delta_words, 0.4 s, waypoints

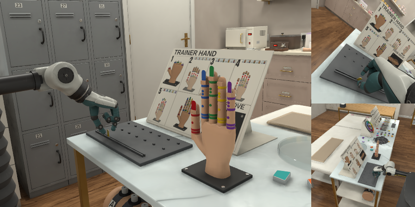R -163 288 866, 9 99 6, 86 -11 49, 8, tips 15 30 125, 15 63 126, 7 43 74, -10 40 66, -22 39 60. Base. Camera 331, -1 24 97, 100 5 0

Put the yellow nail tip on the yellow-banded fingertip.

R left 1 down 2 tipaway 0t500500500i500500500m500500500r500500500l500500500
